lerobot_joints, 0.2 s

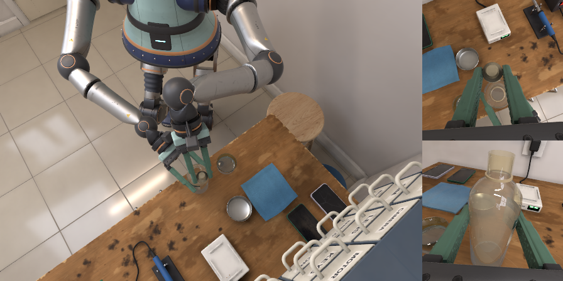R joints 76 1 -97 63 9 -8 -107, 595 209 97, 54 80 -26, 83 -56 1, 62. L joints 89 28 -67 80 -130 102 68, 615 218 217, 51 27 -82, 46 -89 0, 29. Torso joints 227. Camera 790 259 864, -39 -4 -92, -14 99 1
{"right_j1.pos": 75.8, "right_j2.pos": 0.6, "right_j3.pos": -96.7, "right_j4.pos": 63.1, "right_j5.pos": 8.7, "right_j6.pos": -8.5, "right_j7.pos": -107.2, "right_grip.pos": 77, "left_j1.pos": 89.1, "left_j2.pos": 27.6, "left_j3.pos": -66.9, "left_j4.pos": 80.3, "left_j5.pos": -130.2, "left_j6.pos": 102.3, "left_j7.pos": 68.3, "left_grip.pos": 37, "t1.pos": 226.5}

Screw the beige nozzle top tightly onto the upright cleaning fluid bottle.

{"right_j1.pos": 75.5, "right_j2.pos": 0.3, "right_j3.pos": -97.0, "right_j4.pos": 62.4, "right_j5.pos": 9.0, "right_j6.pos": -7.9, "right_j7.pos": -107.0, "right_grip.pos": 63, "left_j1.pos": 88.7, "left_j2.pos": 27.7, "left_j3.pos": -66.8, "left_j4.pos": 82.2, "left_j5.pos": -130.1, "left_j6.pos": 103.2, "left_j7.pos": 69.6, "left_grip.pos": 25, "t1.pos": 226.2}
